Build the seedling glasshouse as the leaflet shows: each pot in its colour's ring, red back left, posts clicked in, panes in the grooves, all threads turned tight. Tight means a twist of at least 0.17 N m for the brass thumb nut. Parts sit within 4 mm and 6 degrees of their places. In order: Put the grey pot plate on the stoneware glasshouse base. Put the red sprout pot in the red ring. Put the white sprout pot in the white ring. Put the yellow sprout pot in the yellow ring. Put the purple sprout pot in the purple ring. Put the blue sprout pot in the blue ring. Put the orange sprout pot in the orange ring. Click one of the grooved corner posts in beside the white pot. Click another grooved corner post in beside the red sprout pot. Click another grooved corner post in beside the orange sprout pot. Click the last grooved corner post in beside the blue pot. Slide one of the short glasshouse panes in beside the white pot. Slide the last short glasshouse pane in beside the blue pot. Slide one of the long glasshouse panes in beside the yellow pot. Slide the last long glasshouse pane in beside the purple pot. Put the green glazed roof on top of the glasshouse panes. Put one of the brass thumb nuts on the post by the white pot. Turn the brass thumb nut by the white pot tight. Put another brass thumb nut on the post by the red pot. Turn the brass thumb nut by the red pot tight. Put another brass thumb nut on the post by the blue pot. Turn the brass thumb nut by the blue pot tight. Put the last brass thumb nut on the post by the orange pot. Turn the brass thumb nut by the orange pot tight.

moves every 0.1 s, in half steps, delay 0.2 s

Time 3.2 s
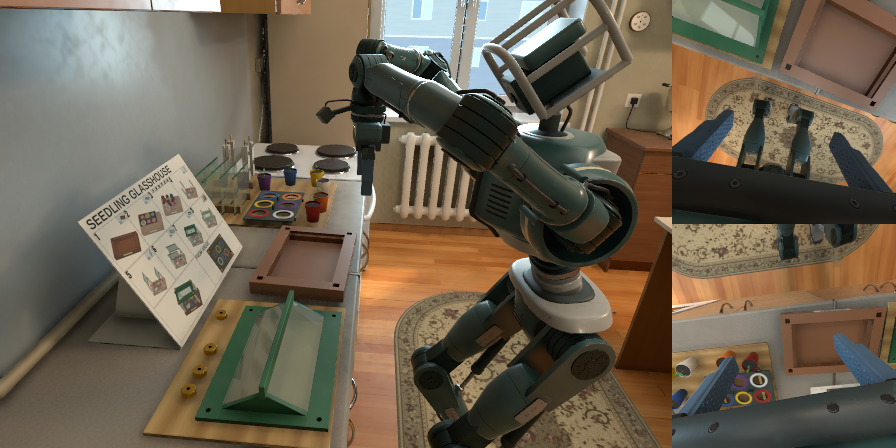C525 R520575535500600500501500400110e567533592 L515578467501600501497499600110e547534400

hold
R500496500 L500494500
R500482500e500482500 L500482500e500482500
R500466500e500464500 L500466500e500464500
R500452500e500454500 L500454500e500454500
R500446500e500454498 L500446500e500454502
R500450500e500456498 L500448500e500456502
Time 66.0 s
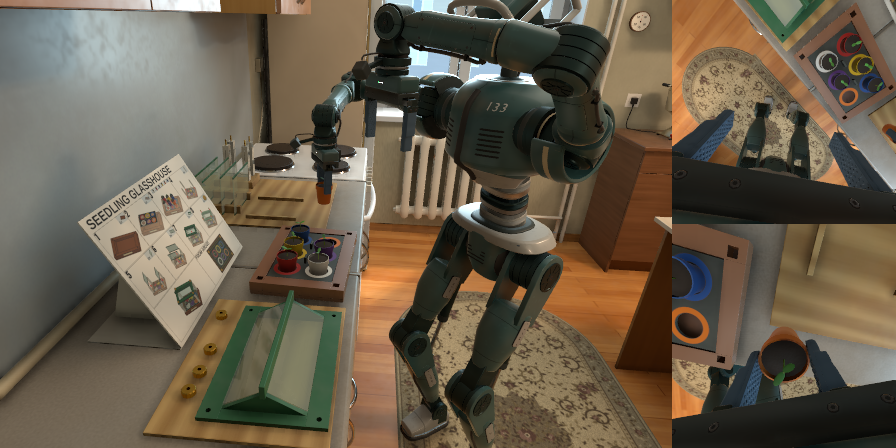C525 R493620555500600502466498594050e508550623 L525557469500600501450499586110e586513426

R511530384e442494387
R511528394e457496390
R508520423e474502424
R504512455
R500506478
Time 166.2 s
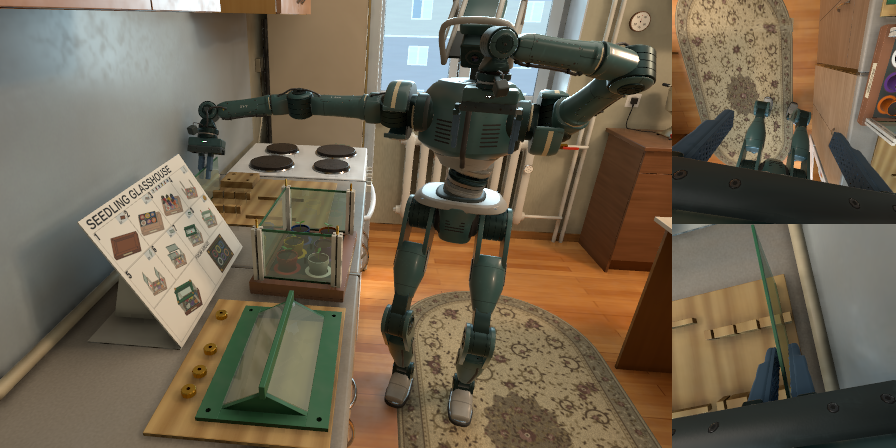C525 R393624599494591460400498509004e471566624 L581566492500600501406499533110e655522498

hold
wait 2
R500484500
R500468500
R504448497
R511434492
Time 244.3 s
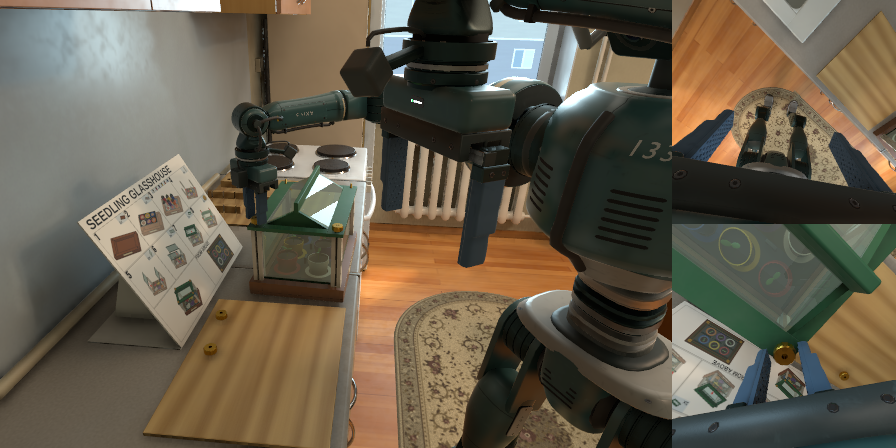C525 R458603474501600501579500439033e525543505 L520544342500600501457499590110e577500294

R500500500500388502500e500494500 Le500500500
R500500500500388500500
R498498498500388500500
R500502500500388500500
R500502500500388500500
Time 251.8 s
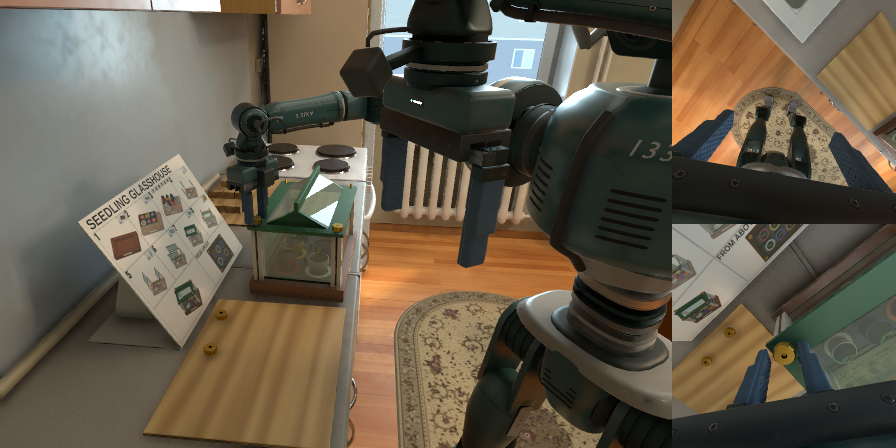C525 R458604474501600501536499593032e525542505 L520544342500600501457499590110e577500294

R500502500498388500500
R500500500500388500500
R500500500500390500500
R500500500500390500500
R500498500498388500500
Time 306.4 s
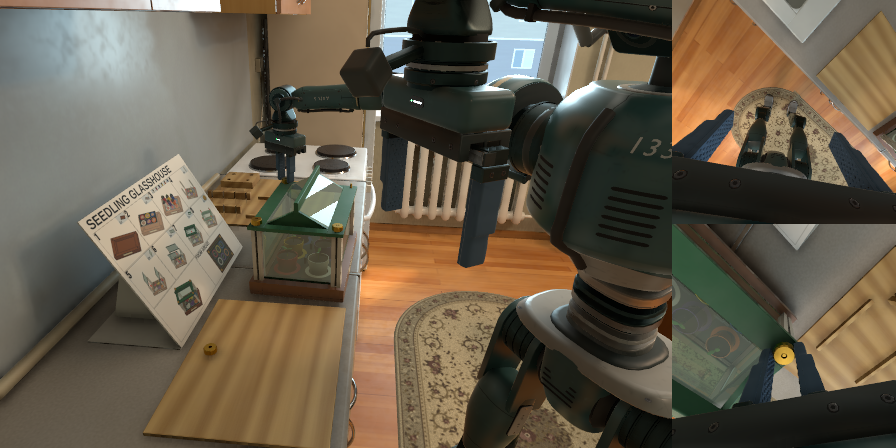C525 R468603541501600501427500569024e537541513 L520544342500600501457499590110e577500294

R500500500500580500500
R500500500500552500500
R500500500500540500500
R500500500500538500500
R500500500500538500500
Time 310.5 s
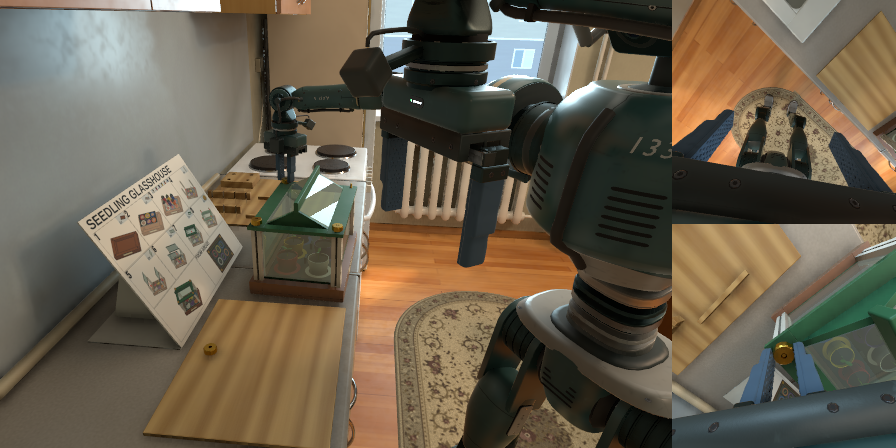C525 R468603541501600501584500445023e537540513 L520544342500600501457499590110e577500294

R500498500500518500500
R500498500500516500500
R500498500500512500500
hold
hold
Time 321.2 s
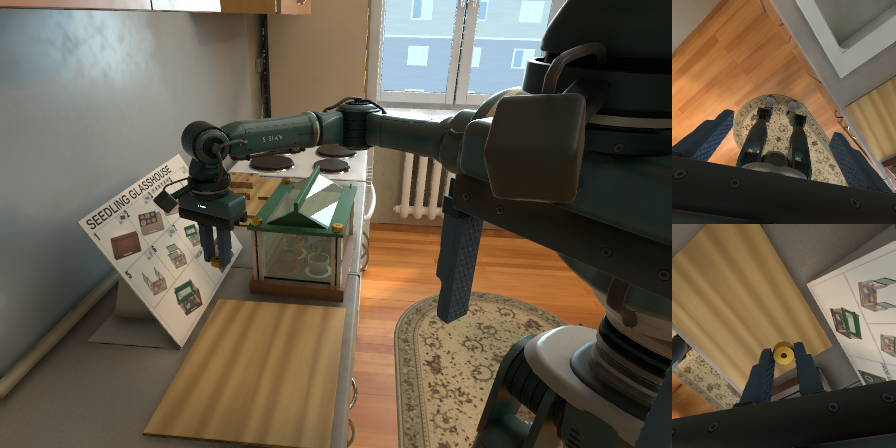C525 R450597432500600502409499541024e516537471 L528545298500600501442499581110e592500261

R562468606500474500500e590410522
R564480612500474500500
R564486612500474498500
R564486614500472498500
R564486612500472500500
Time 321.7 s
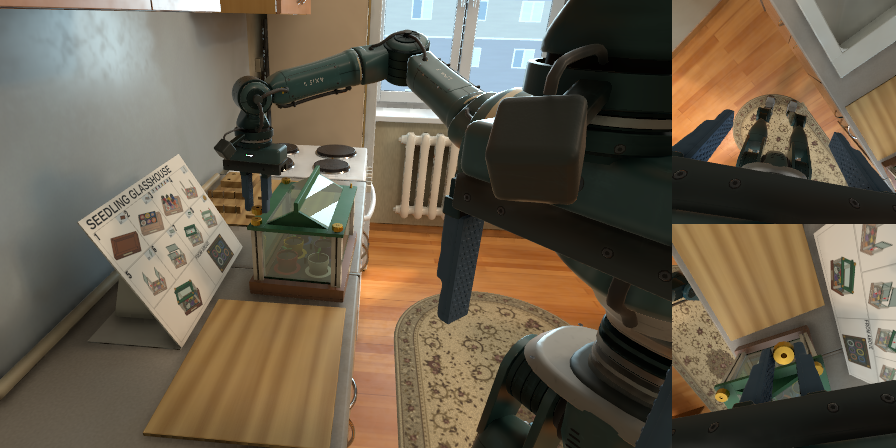C525 R466587459500600501402500519024e539514477 L528545298500600501442499581110e592500261

R563486610502472500500
R563486610502474500500
R563486610502474500500
R564486612502472500500
R564486612502472498500
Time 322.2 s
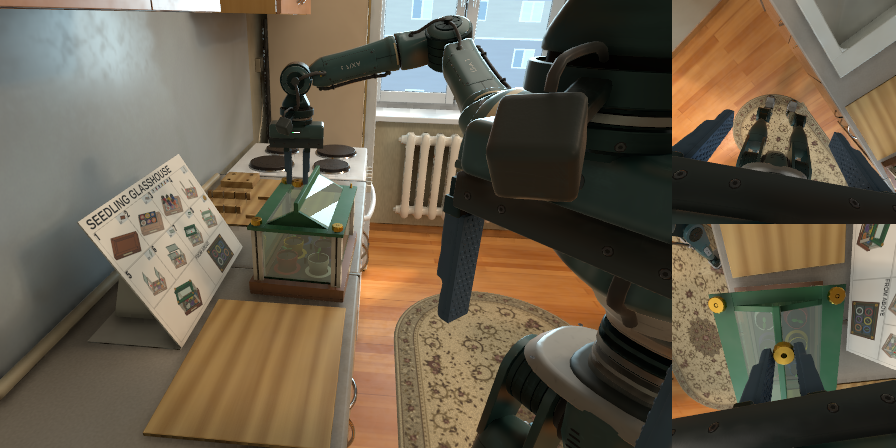C525 R484583490500600501400500494024e558511480 L528544298500600501442499581110e592500261

R564490612500472498500
R563496610500472500500
R563508610502474500500
R560522607502474500500
R549548589502478500500
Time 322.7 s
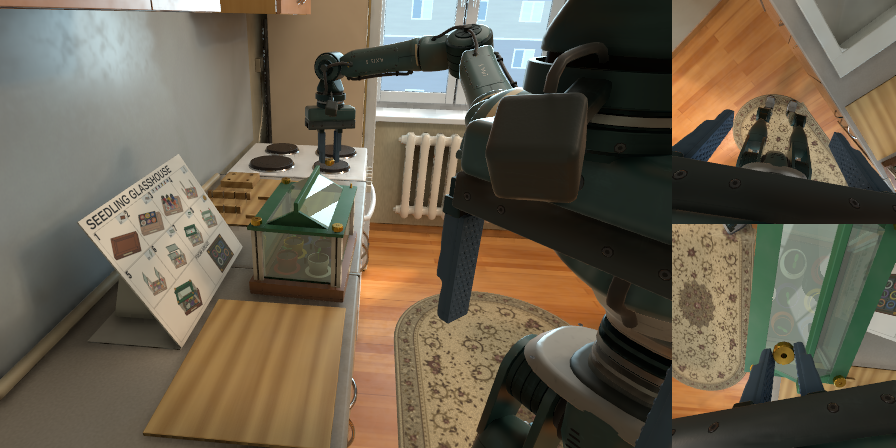C525 R501581519500600500405500469024e565516482 L528544298500600501442499581110e592500261

R537568566502482500500
R519564537e496544511
R507546515502496500500
R500524502
hold
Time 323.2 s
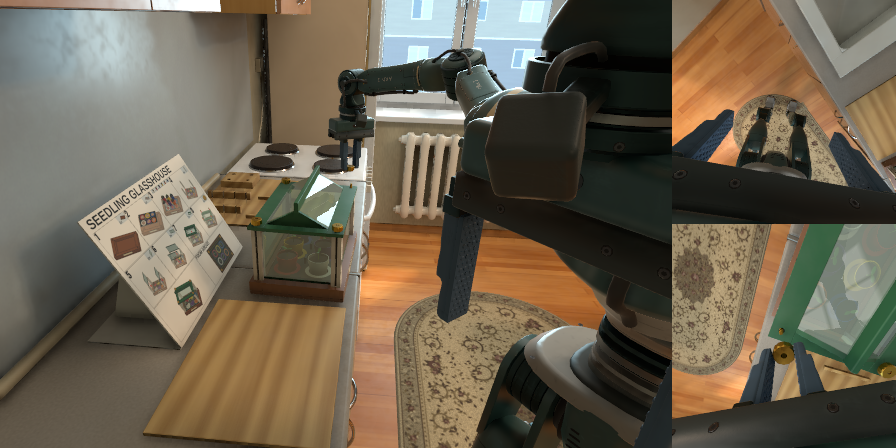C525 R512594537500600500410500455024e564527485 L528544299500600501442499581110e592500261

R498500498
hold
hold
R500502498
R501504494
R503506493
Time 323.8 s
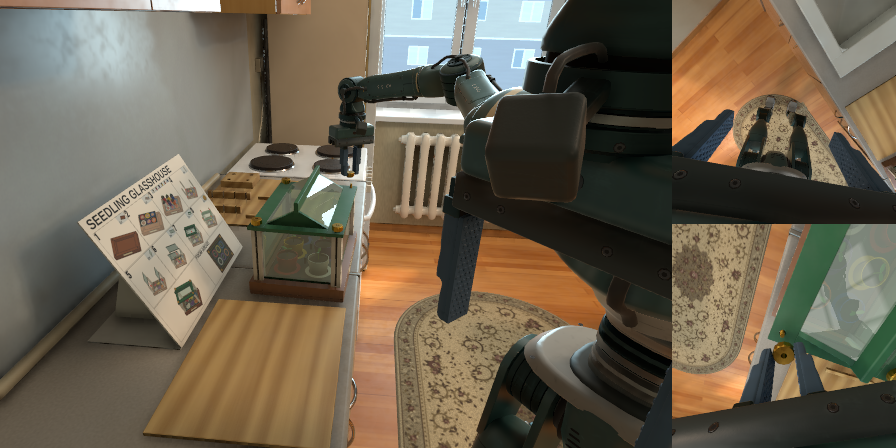C525 R512596537500600501411501455024e564528485 L528544298500600501442499581110e592500261

R505506493
R505506493
R503508493
R501508494
R499510496
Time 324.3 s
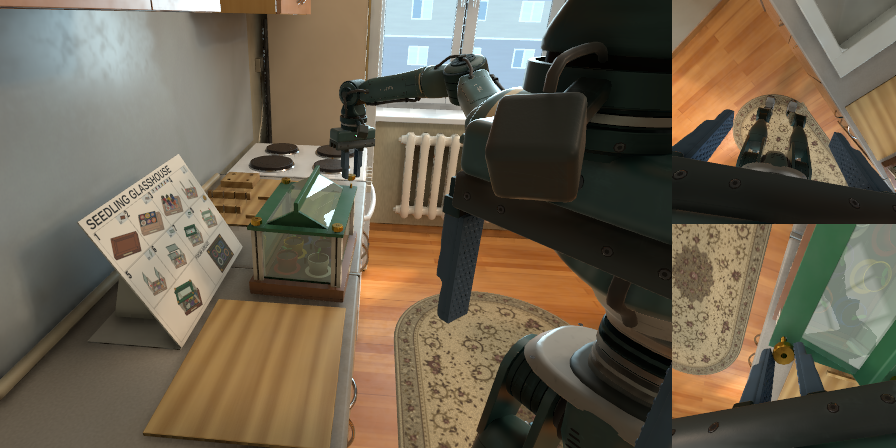C525 R513598535501600501411501455024e566528485 L528544298500600501442499581110e592500261

R500510500
R500510500
R500510500
R500512500
R500510500
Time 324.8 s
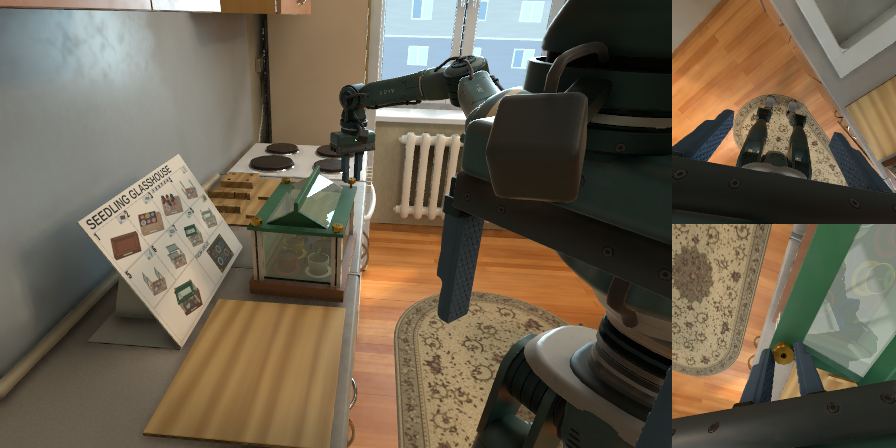C525 R513601535500600501411501455024e566529485 L528544298500600501442499581110e592500261

R500508500
hold
hold
hold
R500504502500516500500
R500502502500536500500
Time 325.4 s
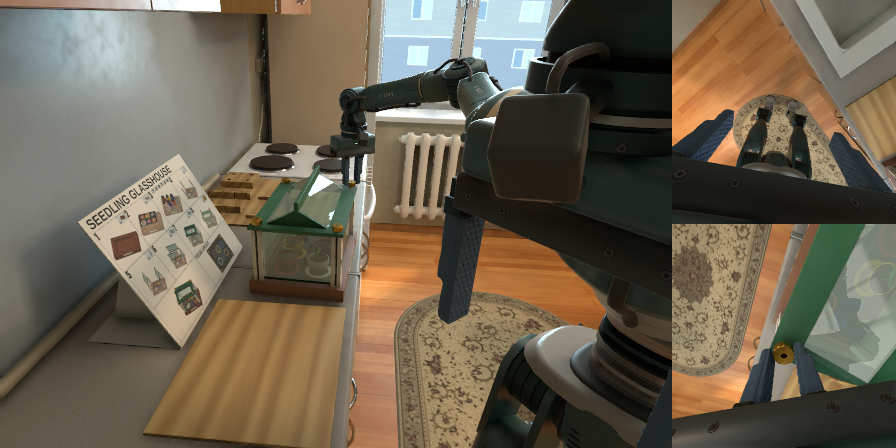C525 R513602535501600501411501455024e566529485 L528544298500600501442499581110e592500261

R500502500500568500500
R500504500500594500500
R500504500498608500500
R500504500498608500500e492492499
R500504500498610500500
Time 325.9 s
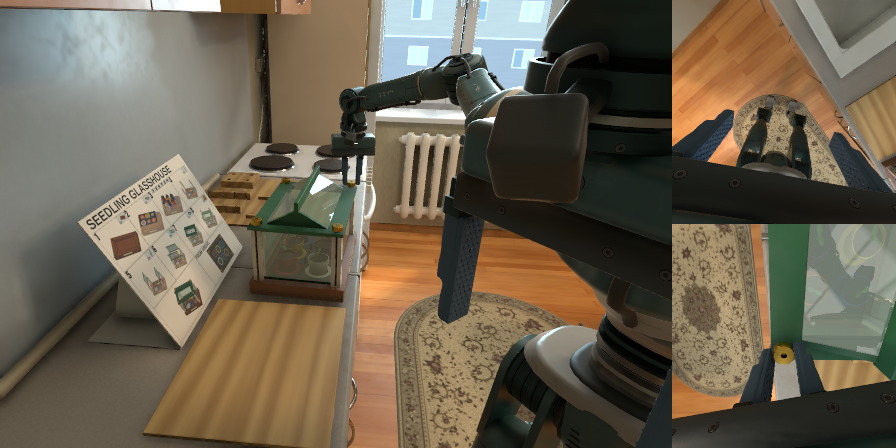C525 R513602535501600501401501510024e564526485 L528544298500600501442499581110e592500261

R500504500500610500500
R500504500500610500500
R500504500500610500500
R500504500498612500500
R500506500498610500500e484490499
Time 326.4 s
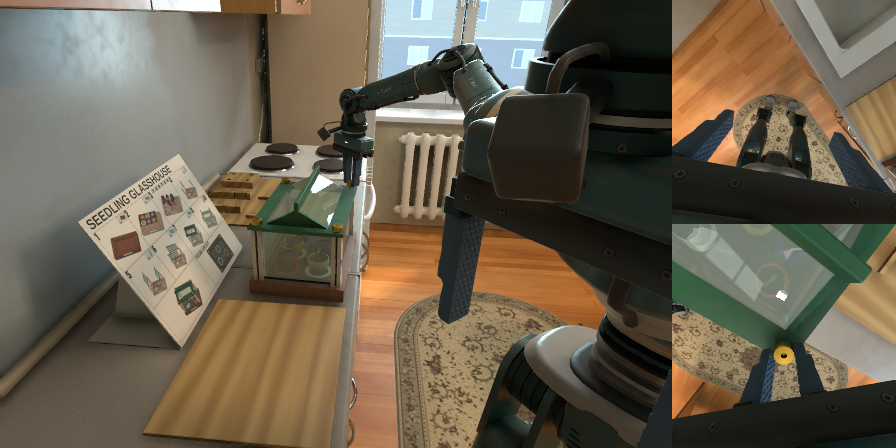C525 R513602535501600501456499590024e562522484 L528545298500600501442499581110e592500261

R498506500500610498500
R500506500500610498500
R500506500498612500500
R500506500498610500500e483488495
R500506500498610498500
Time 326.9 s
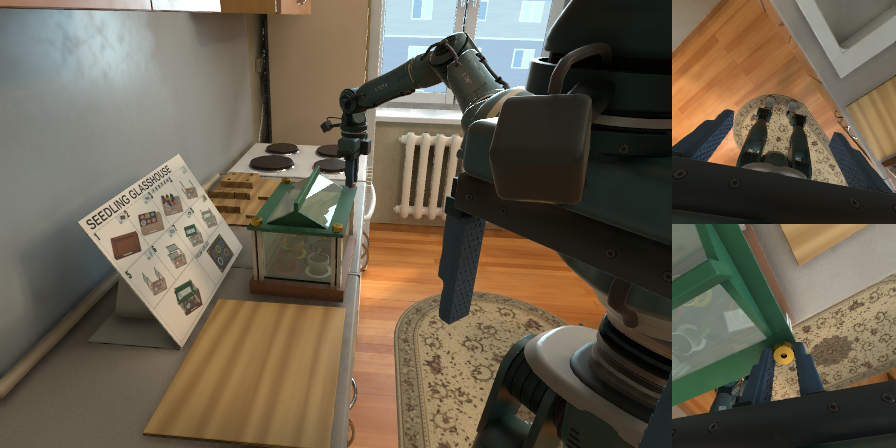C525 R513602535501600501554499584024e557517482 L528545298500600501442499581110e592500261

R500508500500610498500
R500508500500610500500
R500508502500612500500e479490494
R500508502498610498500
R502508502498610498500
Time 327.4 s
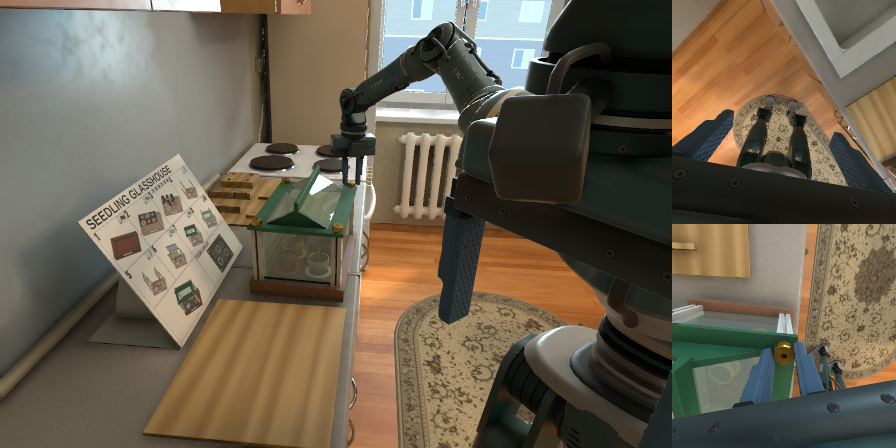C525 R513602535500600501600500498024e551513480 L528545298500600501442499581110e592500261

R502510502500610498500
R502510500500612498500
R502510500500610498500
R504510499498610498500
R504510499498612498500e472500493
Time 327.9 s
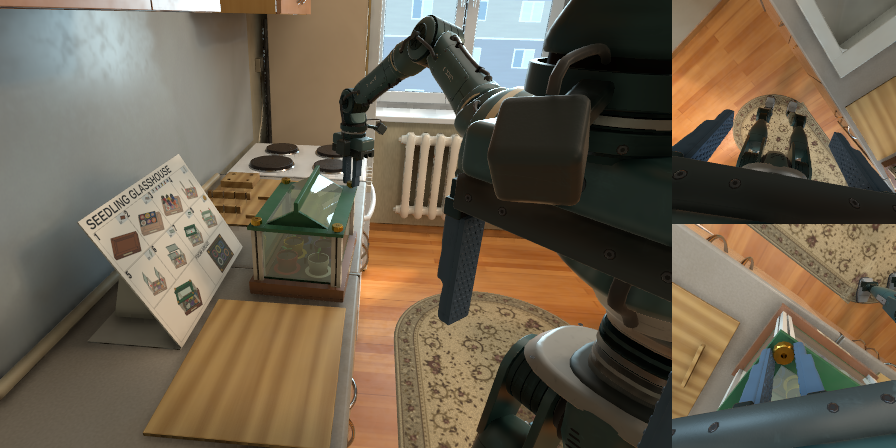C525 R512602535500600501551501414024e544510477 L528545298500600501442499581110e592500261

R504510499497606496500e472502493
R504510499497588496500e474504493
R504512499497564496510
R504512499498534498508
hold
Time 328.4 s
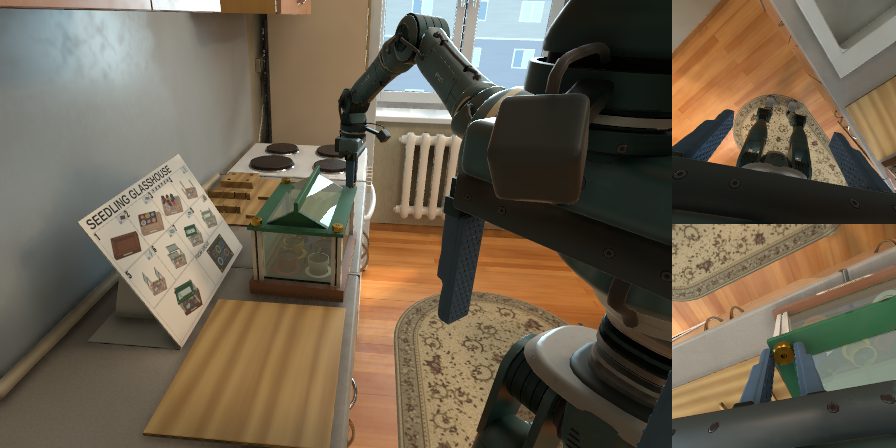C525 R512601535500600501463501407024e537509475 L528545298500600501442499581110e592500261

R500502500500502500500
R500498498500492500500
R500498498500454500500
R500498500500414500500
R500498500500394500500
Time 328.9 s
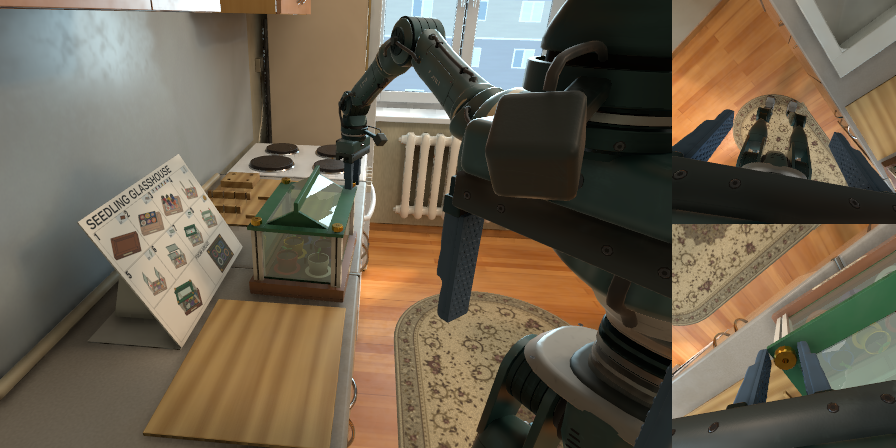C525 R513603535501600501459501409032e538510475 L528544298500600501442499581110e592500261

R500498500500390500500
R498500500500390500500
R498500500500390502500e533510514
R498500502500390502500
R500498502500392500500
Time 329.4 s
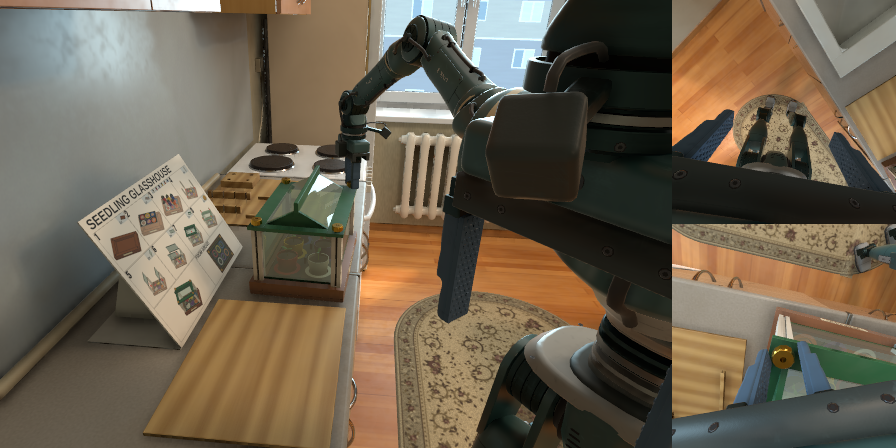C525 R513603535501600501552500415032e545511478 L528544298500600501442499581110e592500261

R500500500500392500500
R500500498500392502500
R500500500500392502500
R500498500502392500500e528514509
R498500500502392500500
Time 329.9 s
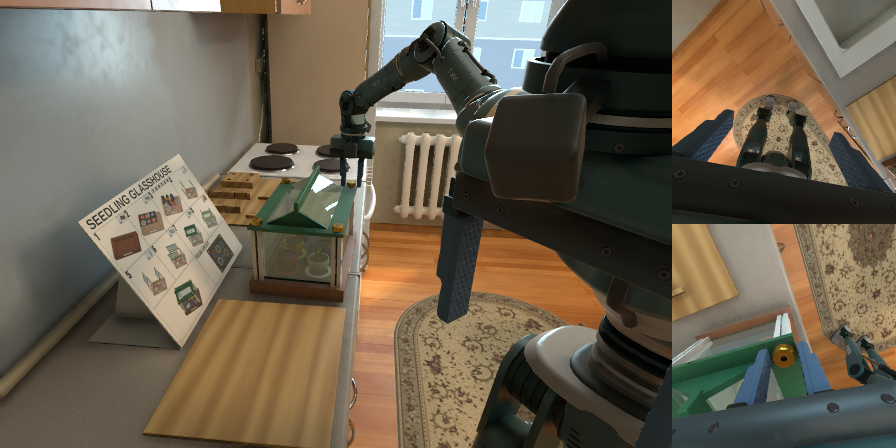C525 R513603535501600500600499499032e552514481 L528544298500600501442499581110e592500261

R500500500500390500500
R500500502500392500500
R500498500500390500500
R500500500500390500500
R500500500500390500500
